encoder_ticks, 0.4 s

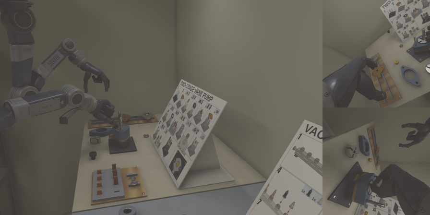R joints 25 -7 -63 96 7 -36 -73, 415 86 957, 72 0 -70, 3 100 3, 0, tips 16 38 125, 17 54 126, 6 45 63, -10 43 56, -22 42 51. L joints 33 -1 11 125 25 -95 -35, 349 343 1051, 1 0 -100, -100 0 -1, 81, tips 15 1 124, 24 -95 126, 7 -95 126, -10 -40 66, -22 -39 60. Torso joints 751. Base. Camera 383 -959 1308, 21 94 -27, 97 -22 -2
2338,1971,1334,3139,2122,1638,1217,0,16,38,125,17,54,126,6,45,63,-10,43,56,-22,42,51,2425,2038,2173,3472,2336,969,1651,81,15,1,124,24,-95,126,7,-95,126,-10,-40,66,-22,-39,60,751,0,0,2048

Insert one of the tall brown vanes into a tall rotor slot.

2338,2012,1331,3127,2190,1607,1231,0,17,50,121,18,42,121,6,45,63,-10,43,56,-22,41,51,2425,2039,2172,3472,2336,969,1651,81,15,2,124,24,-95,126,7,-95,126,-10,-40,66,-21,-39,59,751,0,0,2048
